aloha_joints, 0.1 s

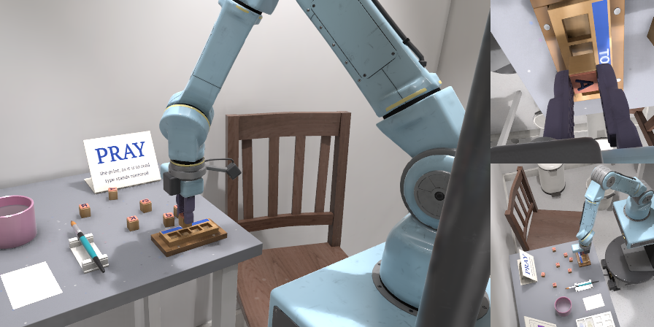R joints -16 39 16 120 -31 28 -46, 447 209 863, 0 0 -100, 100 0 0, 19. Torso joints 530. Camera -230 563 1281, 75 -54 -37, -57 -82 4
[-0.285, 0.678, 0.274, 2.086, -0.547, 0.495, -0.811, 0.26, 0.530]

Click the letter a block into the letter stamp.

[-0.293, 0.694, 0.263, 2.085, -0.550, 0.476, -0.799, 0.00, 0.530]
